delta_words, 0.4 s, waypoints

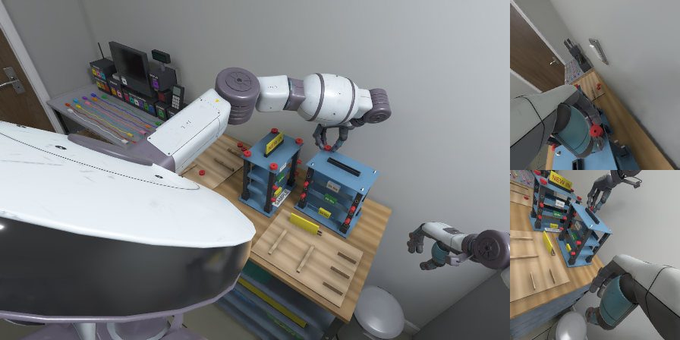R 522 694 415, 0 100 1, -3 -1 100, 31, tips 22 32 153, 33 84 154, 9 83 154. L 317 623 842, 1 100 1, 81 -1 -58, 23, tips 21 -34 153, 34 -76 155, 10 -77 155. Base. Camera 890, 3 67 74, 100 -5 0

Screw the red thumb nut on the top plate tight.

R right 0 close 1t500500500i500500500m500500500 L down 1 near 1 cw 33 close 20t502477494i498508497m499511496 B500500500
